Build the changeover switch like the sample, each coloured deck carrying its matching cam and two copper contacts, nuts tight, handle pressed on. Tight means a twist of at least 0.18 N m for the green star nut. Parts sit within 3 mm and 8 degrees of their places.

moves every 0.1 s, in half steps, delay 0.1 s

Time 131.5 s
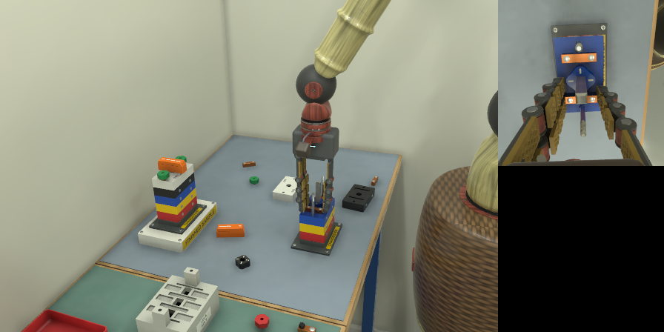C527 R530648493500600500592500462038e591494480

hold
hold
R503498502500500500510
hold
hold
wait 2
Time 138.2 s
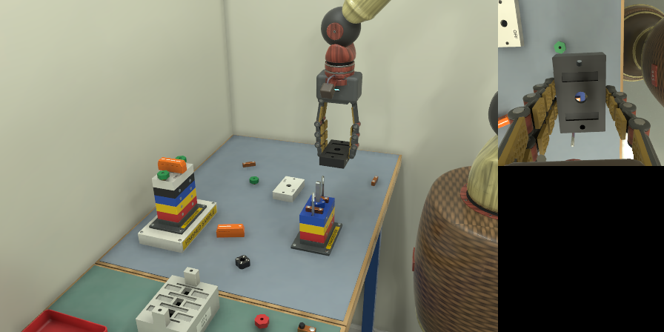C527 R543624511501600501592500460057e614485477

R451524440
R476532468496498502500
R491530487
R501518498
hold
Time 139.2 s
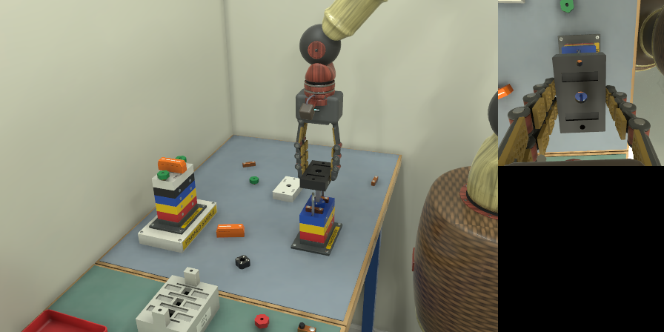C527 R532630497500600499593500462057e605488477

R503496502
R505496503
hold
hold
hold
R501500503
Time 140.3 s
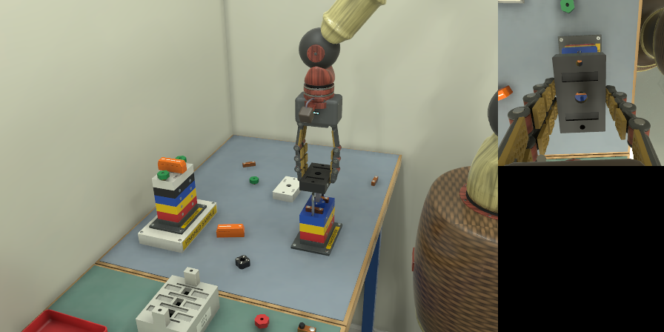C527 R532632498500600499593500462057e603488478

R504510500
R503510499
R502506501
hold
R503498502
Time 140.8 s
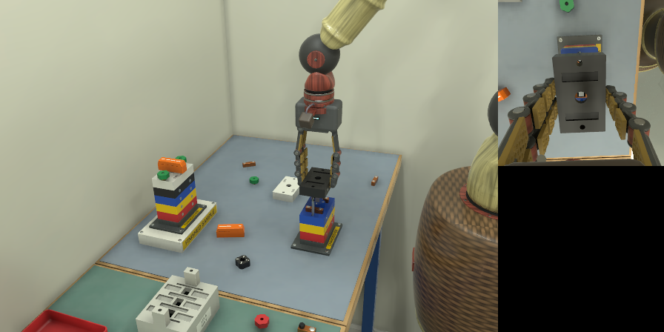C527 R532635498500600499593500462057e602489478

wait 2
R502516501
R502536501
R502552501
R502550501
R503540502
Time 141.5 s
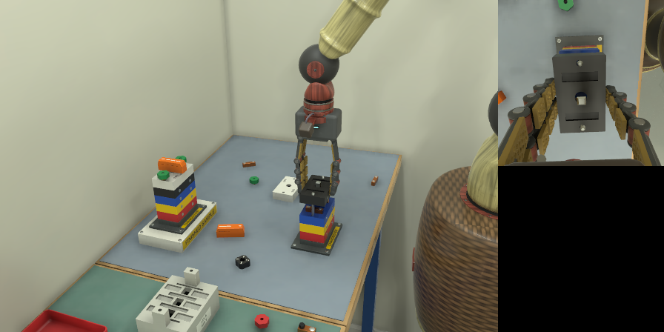C527 R532643498501600499593499462057e595492481

R503526502501500503510
R503512502
R503502499500500500500
hold
hold
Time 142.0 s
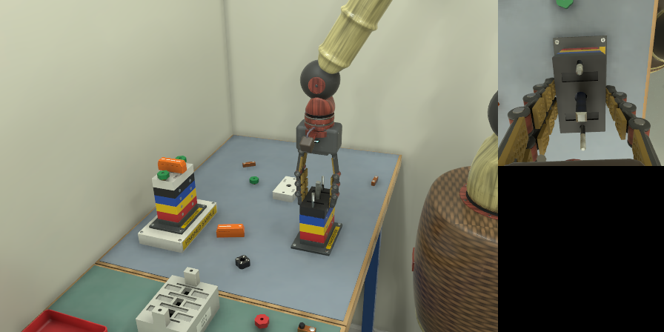C527 R532648498500600499593500462057e592494481

hold
hold
hold
hold
hold
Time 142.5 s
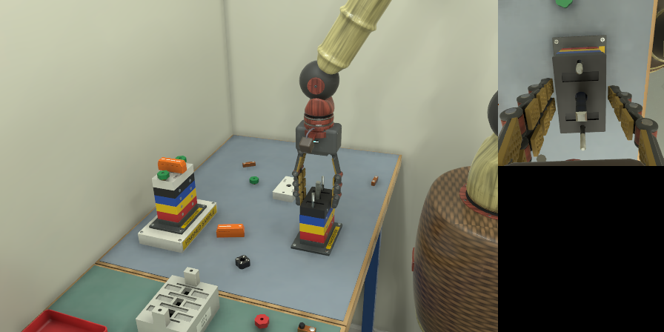C527 R532648497500600499593500462067e592494481

R502476501
R503450502500500500478
R502420501
R503406499
R487412494
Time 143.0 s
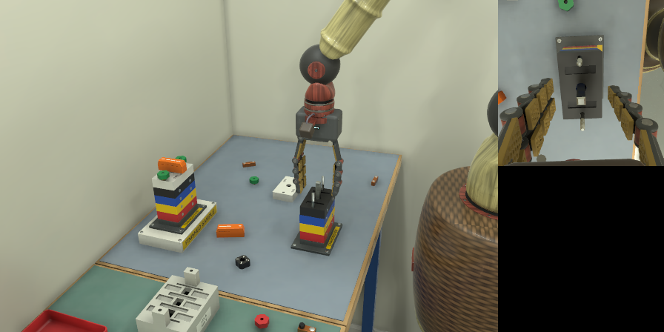C527 R532635497500600500593500462066e602489478

R469432485500498500500
R440464471498496499500
R417490459498494499500
R402522449498490499500
R397544446500488500500
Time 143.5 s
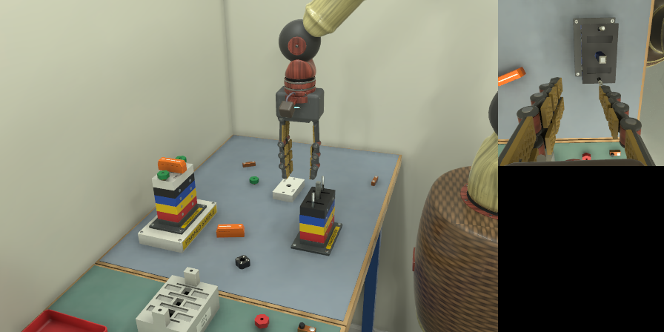C527 R516628489500600499594499466045e595490477

R402562446501488503500
R407572449501488503500
R416582453499488502500
R424590458498490503500
R443590470498492503500
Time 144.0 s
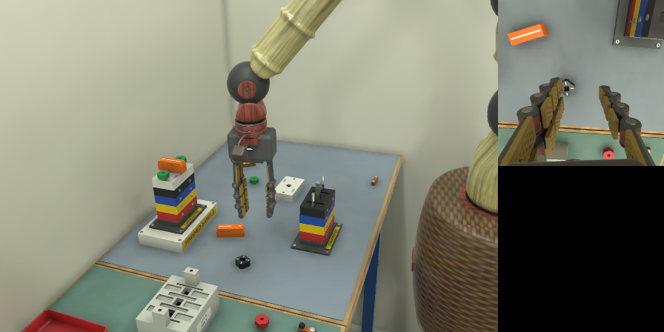C527 R493647477501600500597499476045e568503474

R463582481
R482562491
R495544497
R502520501
hold
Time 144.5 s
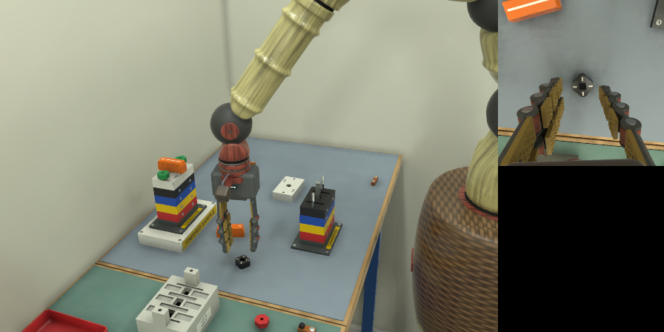C527 R488661474500600500598499478045e557513473

R503498502
hold
hold
R503512499
R505526496
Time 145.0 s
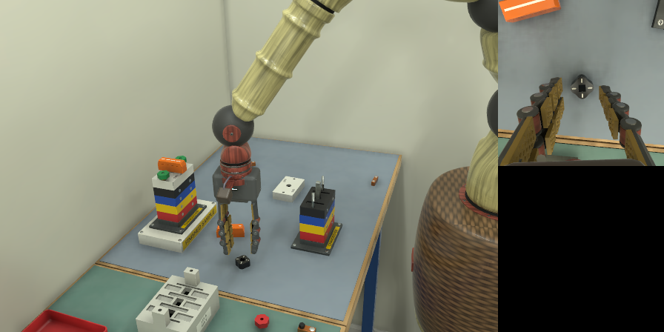C527 R488662474500600500598500478045e557513473

R505534496
R503526499502498501483
R503520502
R502514501
R502508501
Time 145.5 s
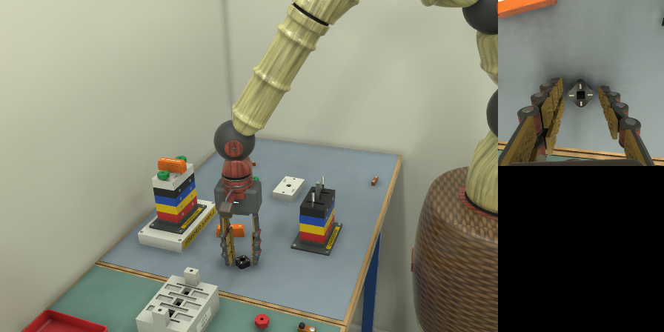C527 R488669473500600500598500479042e554517473

hold
hold
R506476502500502500490
R509452504500502500490
R520420510499504502490
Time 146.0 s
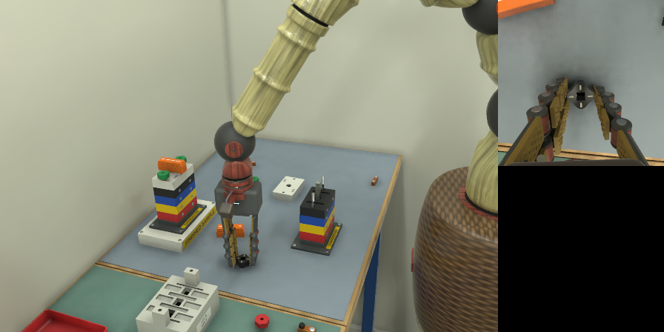C527 R488666473500600500598500478031e556515473

R537406519
R556396531500508500500
R572396539501510498500
R582404546499512497500
R590412549499510497500
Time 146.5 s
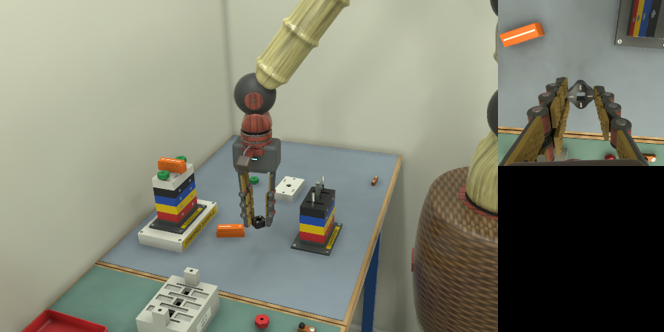C527 R500645480498600500596502473031e572501475

R595422552499510497500
R598428554501510498500
R600440555502510497500
R595456552502508497500
R577482543
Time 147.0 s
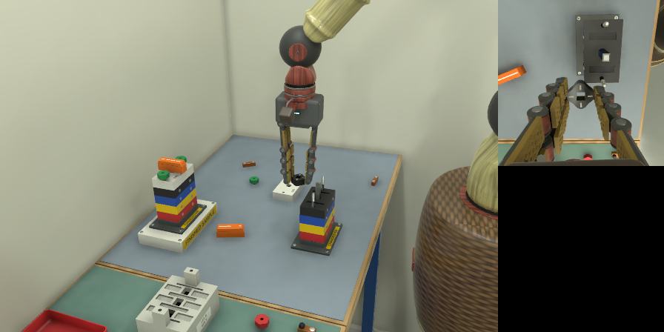C527 R525627494499600500593501464031e603488477

R554504530
R530522517
R512526508
R506516502
hold
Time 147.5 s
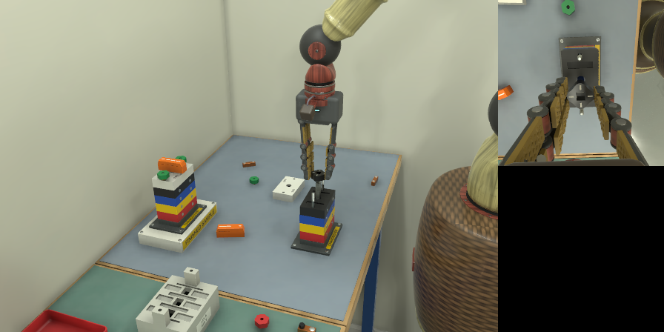C527 R532631498500600500593500463031e605488477

R504496500
hold
hold
hold
R502500501
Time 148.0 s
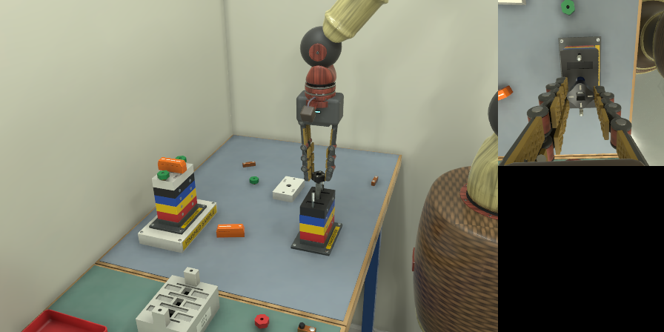C527 R533631498500600501593500463031e605488477

R502502501
R502506501
R502508501
R503508502
R503506502
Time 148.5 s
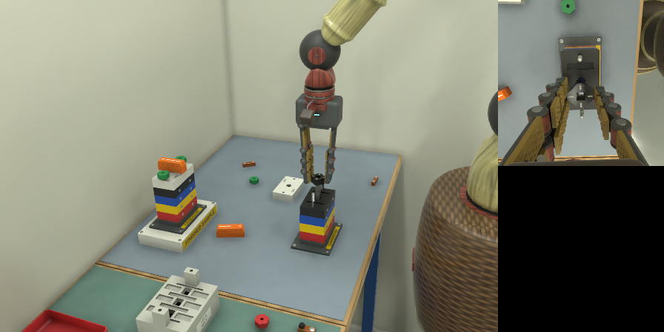C527 R532633498500600501593500463031e603488478

R503504502
hold
R502498501
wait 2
R502520501
R502542501
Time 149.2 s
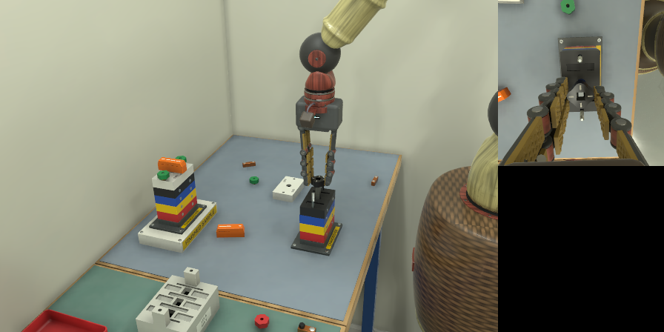C527 R532635498500600501593500463031e602489478

R502548501
R502536501499500502511
R502518501
hold
hold
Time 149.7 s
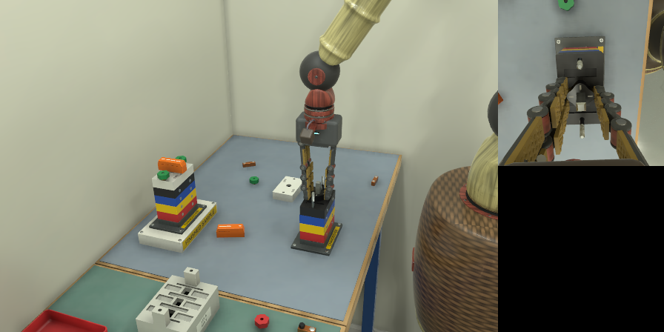C527 R532643498500600500593500463034e596492480

hold
hold
hold
hold
R503474502
R503452502500500500510
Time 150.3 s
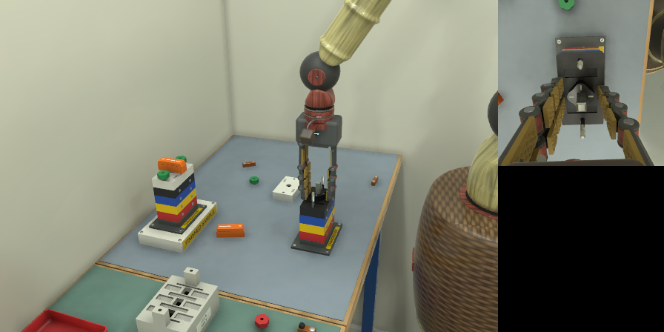C527 R532643498500600500593500463042e596492480

R501430506
R499426513
R487436539500496500500
R474454569500492500500
R460478598499488497500
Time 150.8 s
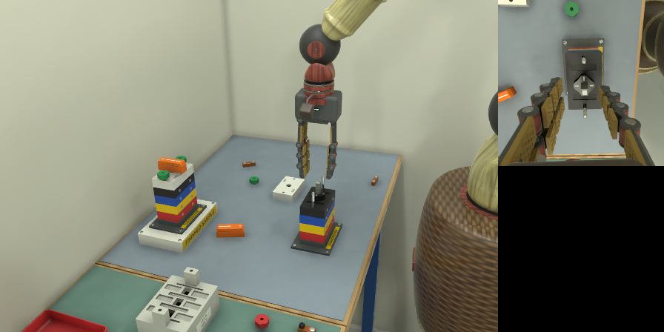C527 R531628502499600500594501465051e604488479

R454496616501486498500
R451512623500482500500
R452518626502478501500
R453524624502476501500
R454528623502474501500
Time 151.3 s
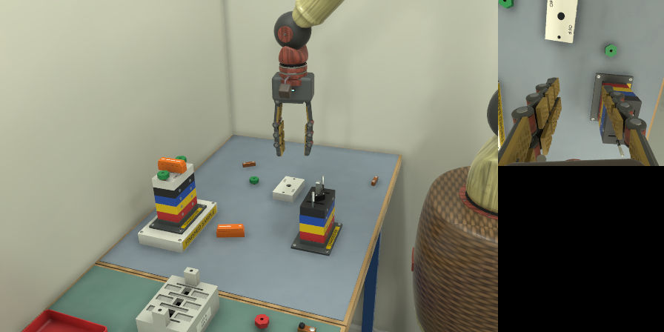C527 R519628528500600499597500477052e591492491

R454534620502474501500
R452536622503474502500
R452540619503474502500
R453544617503474502500
R454548616502476501500
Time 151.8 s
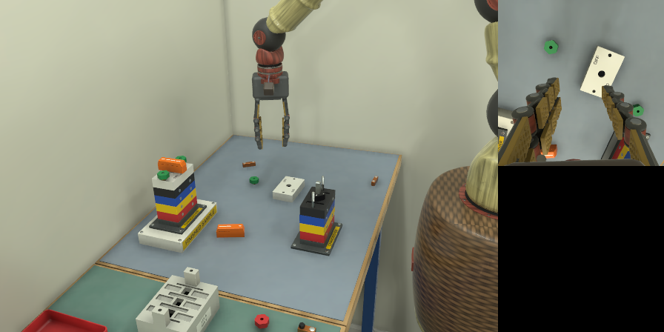C527 R506638561500600499600500501052e573508513

R454550616502478501500
R453554613503480502500
R454556608503482502500
R462558592503488502500
R471556571503492502500
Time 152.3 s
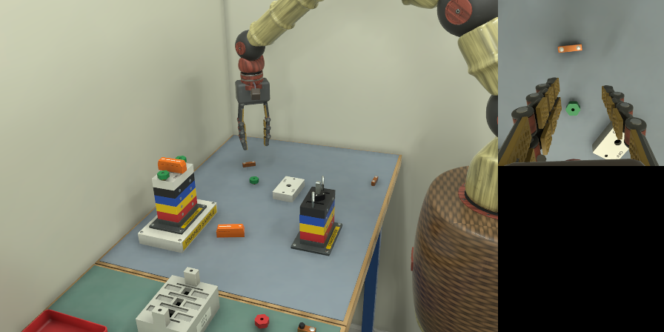C527 R495651587500600498598500517052e563525529

R482548543
R491536518
R498518503
hold
hold
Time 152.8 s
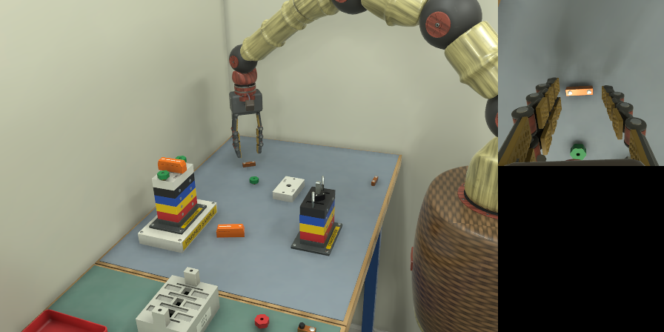C527 R490662598500600499598501521052e558538537

hold
hold
hold
R500496496
R500496493
R500494493
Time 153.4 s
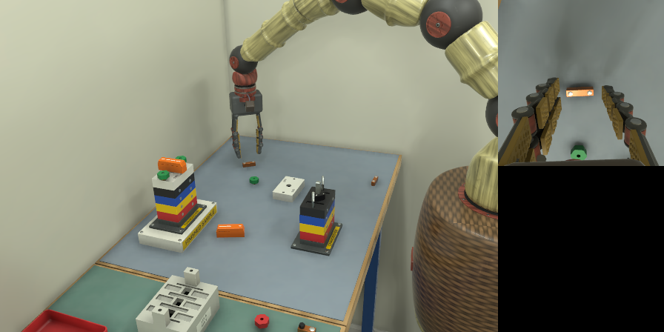C527 R490662598499600500598501521052e558538537

hold
hold
hold
R500510496
R500524496501498498500
R502530494
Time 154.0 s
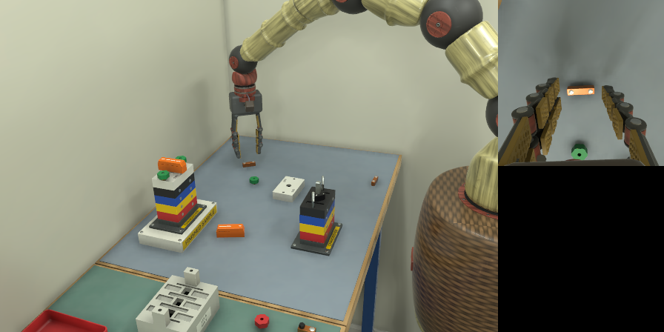C527 R490662598499600500598501521052e558538536

R499524497500500500483
R499516497
R502514497
hold
hold
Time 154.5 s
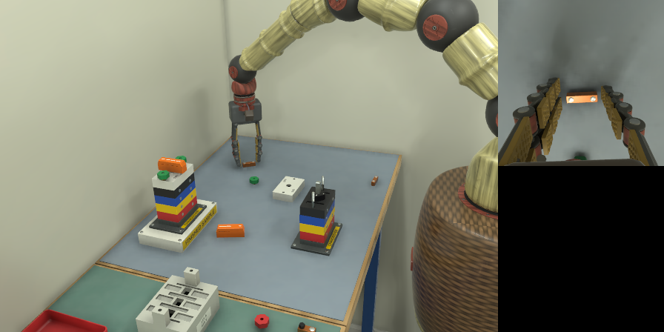C527 R490670597500600500598500521044e556543538

hold
hold
R504478493500500500490
R508458484500502500490
R520436458500506500490
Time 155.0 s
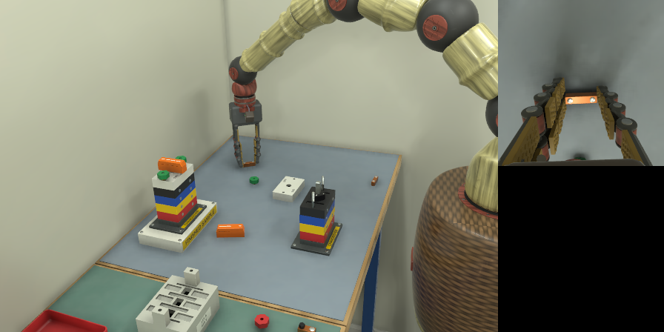C527 R490668597500600499598500521039e557540536

R536430430500510500500
R546428406500514500500
R551432395500518500500
R554438390498522499500
R555442388497524498500
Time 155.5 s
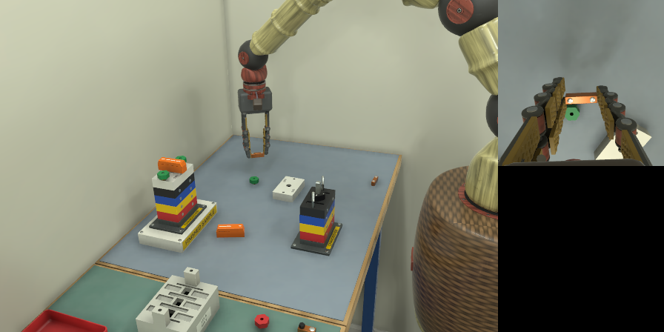C527 R498653580499600501599501512038e565521525

R557446387497526498500
R556448384498528499500
R557450382498528499500
R557452382497528498500
R559454383497528498500
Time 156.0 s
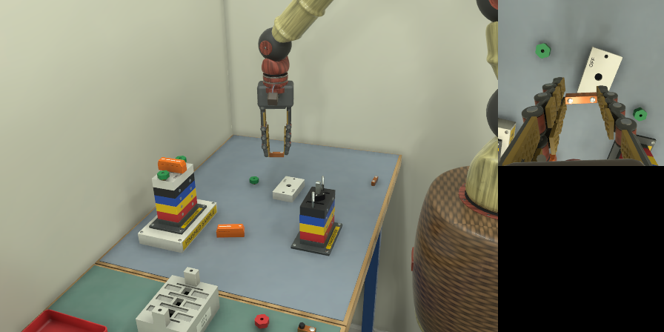C527 R514639549499600501599501487038e582500502

R559458383497526498500
R558462380498524499500
R558466380498522499500
R558472385498518499500
R553482396496514500500
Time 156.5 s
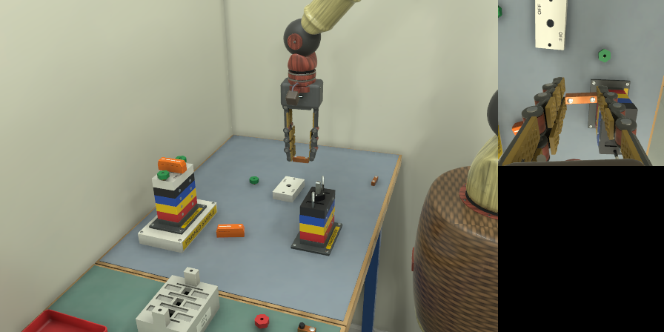C527 R528630520499600501594501467038e600489484

R540500419
R527518446
R513538475
R504548493498502499500
R502544501
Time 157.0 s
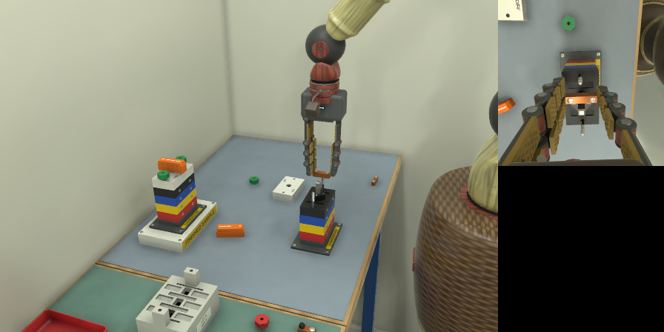C527 R536635505500600499593500463038e602490481

R503530499
R504514500
hold
hold
hold
